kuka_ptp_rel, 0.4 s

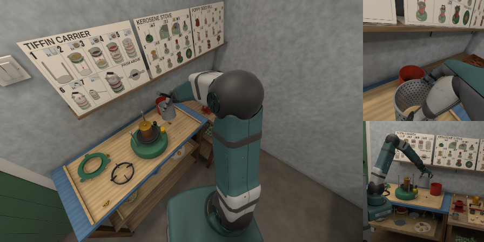R joints -12 19 112 4 41, 633 159 240, 16 44 -88, 94 -34 1, 87, tips 15 -6 125, 21 91 128, 3 100 125. Torso joints 624. Base. Camera 17 161 773, 65 -10 -75, -15 -99 0

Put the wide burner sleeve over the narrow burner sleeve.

PTP_REL {A1 -6.17, A2 -9.66, A3 0.25, A4 9.49, A5 -0.07}
GRIP(71.5)
SET_thumb({thumb_x -1.4, thumb_y -0.2, thumb_z -0.3})
